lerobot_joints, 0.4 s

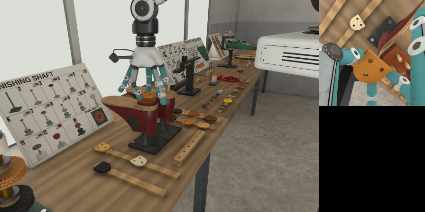R joints -42 36 107 1 36 122, 444 344 232, 0 1 -100, 15 -99 -1, 50, tips 0 -33 147, 94 -30 144, 19 26 147, -20 27 146, -94 -30 144. Torso joints 836. Camera -109 771 464, 70 -61 -37, -66 -75 -1
{"j1.pos": -41.6, "j2.pos": 36.0, "j3.pos": 107.3, "j4.pos": 0.8, "j5.pos": 36.5, "j6.pos": 122.5, "grip.pos": 32, "thumb_x.pos": 0.0, "thumb_y.pos": -33.4, "thumb_z.pos": 146.6, "index_x.pos": 94.1, "index_y.pos": -30.2, "index_z.pos": 143.8, "middle_x.pos": 19.0, "middle_y.pos": 26.4, "middle_z.pos": 146.6, "ring_x.pos": -19.7, "ring_y.pos": 26.9, "ring_z.pos": 145.9, "little_x.pos": -93.7, "little_y.pos": -30.4, "little_z.pos": 143.6, "t1.pos": 835.6}

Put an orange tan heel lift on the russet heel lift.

{"j1.pos": -36.3, "j2.pos": 37.6, "j3.pos": 105.0, "j4.pos": 0.2, "j5.pos": 37.0, "j6.pos": 117.7, "grip.pos": 22, "thumb_x.pos": 0.0, "thumb_y.pos": -24.4, "thumb_z.pos": 143.5, "index_x.pos": 98.8, "index_y.pos": -31.7, "index_z.pos": 140.3, "middle_x.pos": 15.9, "middle_y.pos": 18.5, "middle_z.pos": 143.6, "ring_x.pos": -17.6, "ring_y.pos": 22.0, "ring_z.pos": 143.9, "little_x.pos": -93.5, "little_y.pos": -30.3, "little_z.pos": 143.7, "t1.pos": 835.6}
